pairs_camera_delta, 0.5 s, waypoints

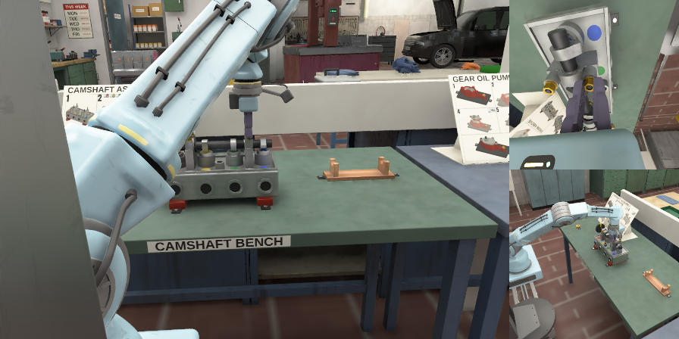R -14 -89 887, 2 94 34, 11 34 -94, 12. Base. Camera 395, -2 -94 -34

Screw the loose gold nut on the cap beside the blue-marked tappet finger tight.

position x=-6 y=-1 z=+3 rotation rx=+1.4 ry=+53.9 rz=+19.5 grip=-5 | base forward=+0 left=+0 turn_left=+0.0
